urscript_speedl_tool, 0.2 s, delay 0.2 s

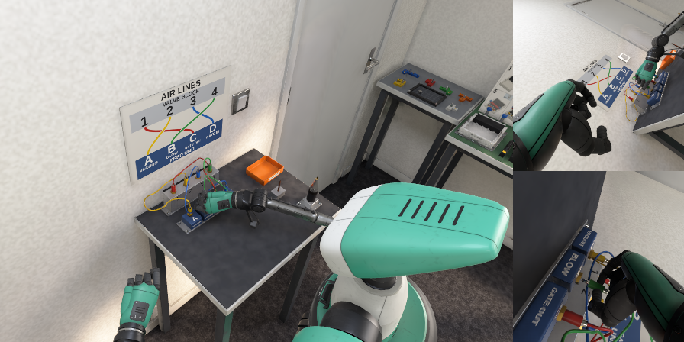R -82 1002 925, -62 33 71, -75 0 -66, 2, tips 19 34 106, 18 57 108, 7 45 61, -10 44 55, -22 42 50. L -174 895 517, -21 57 79, -28 74 -61, 22, tips 17 -21 107, 17 -73 107, 6 -44 74, -10 -41 66, -21 -39 60. Base. Camera 1076, 8 68 73, 99 -11 0

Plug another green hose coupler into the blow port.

speedl(in_tool([0.000, 0.000, 0.000, 0.00, 0.00, 0.00]), a=5) # right
rq_move(255) # right
set_thumb([0.000, 0.000, 0.000]) # right
set_index([0.000, 0.000, 0.000]) # right
set_middle([0.000, 0.000, 0.000]) # right
set_ring([0.000, 0.000, 0.000]) # right
set_little([0.000, 0.000, 0.000]) # right
speedl(in_tool([0.000, 0.000, 0.000, 0.00, 0.00, 0.00]), a=5) # left
rq_move(197) # left
set_thumb([0.000, 0.000, 0.000]) # left
set_index([0.000, 0.000, 0.000]) # left
set_middle([0.000, 0.000, 0.000]) # left
set_ring([0.000, 0.000, 0.000]) # left
set_little([0.000, 0.000, 0.000]) # left
set_base([0.000, 0.000, 0.00])
